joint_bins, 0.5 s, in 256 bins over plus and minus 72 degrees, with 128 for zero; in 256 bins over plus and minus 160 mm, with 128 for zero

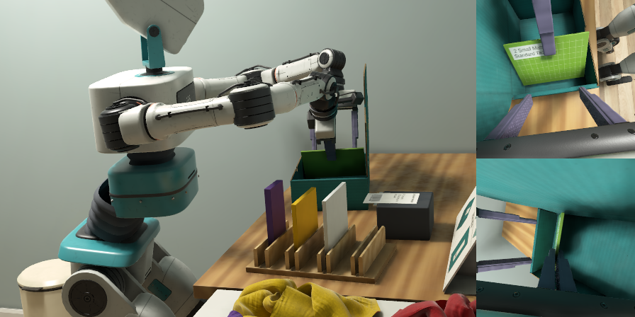R joints 98 15 -95 84 111 -53 65, 492 123 103, 4 60 -80, -2 -80 -61, 4. L joints 84 52 -70 89 103 -92 -54, 498 226 89, -1 -35 -93, -100 4 0, 100. Torso joints 208. Base. Camera 558 -1783 552, -16 96 -23, 99 14 -8

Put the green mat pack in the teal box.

126 127 124 128 127 133 127 41 128 128 128 128 128 128 128 198 128 128 128 128
